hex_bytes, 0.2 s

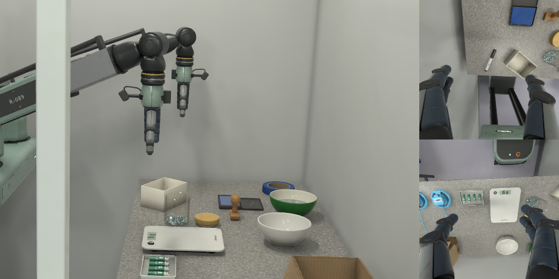R -128 369 1613, 0 100 0, -5 0 100, 112, tips 0 -65 146, 12 64 147, -12 64 147. L -72 383 2204, 0 100 0, 4 0 -100, 126, tips 0 75 145, 12 -74 147, -12 -74 147. Camera 672, 1 21 98, 100 -5 0

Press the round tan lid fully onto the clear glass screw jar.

6CA9AF9138007FF7162ED8008397FA8007EC7F98007EC7F97FC78B808800800800000800800800800800800800800800
